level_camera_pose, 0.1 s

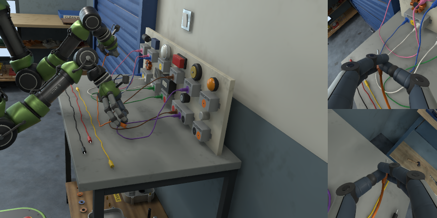R -89 464 960, 47 58 -67, -47 -48 -74, 0, tips 0 -3 142, 12 1 144, -12 14 147. L -206 375 1454, -2 61 79, 85 42 -30, 0, tips 0 3 141, 12 2 142, -12 -14 147. Base. Camera 580, 4 39 92, 100 -9 0
R478616490547558433453452426000t500500500i500500500m500500500 L448594614498561579585542470000t500500500i500500500m500500500 B500500500

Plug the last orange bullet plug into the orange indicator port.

R480615486560558445468454417000t500509495i500494496m500484493 L463593597523563574576536446000t500475482i500517489m500532482
